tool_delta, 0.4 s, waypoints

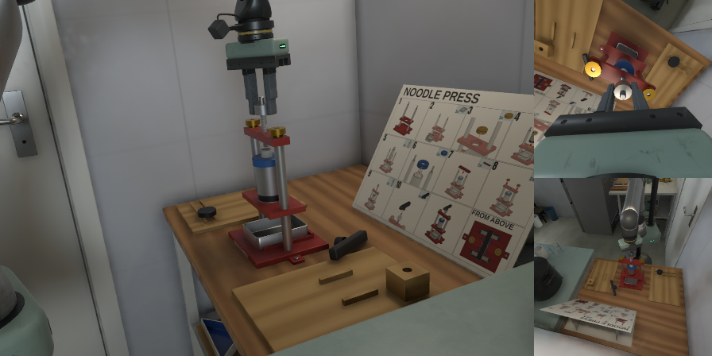R -20 122 847, 0 100 0, -81 0 59, 29. Base. Camera 395, -3 29 96, 100 10 0

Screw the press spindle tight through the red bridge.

R501499500500500490513 B500500500
